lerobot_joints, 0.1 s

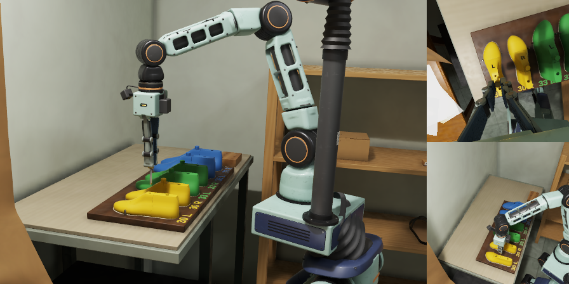R joints 7 17 60 103 -17 70 38, 346 293 186, 1 -2 -100, 34 -94 2, 14. Torso joints 244. Base. Camera -472 1195 507, 55 -81 -22, -82 -57 3
{"j1.pos": 6.5, "j2.pos": 17.0, "j3.pos": 59.8, "j4.pos": 102.5, "j5.pos": -16.7, "j6.pos": 69.9, "j7.pos": 37.9, "grip.pos": 10, "t1.pos": 243.8, "forward.pos": 0.0, "left.pos": 0.0, "turn_left.pos": 0.0}

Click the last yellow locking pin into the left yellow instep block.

{"j1.pos": 5.3, "j2.pos": 17.9, "j3.pos": 59.8, "j4.pos": 101.8, "j5.pos": -17.1, "j6.pos": 70.0, "j7.pos": 39.2, "grip.pos": 0, "t1.pos": 243.8, "forward.pos": 0.0, "left.pos": -0.1, "turn_left.pos": 0.0}
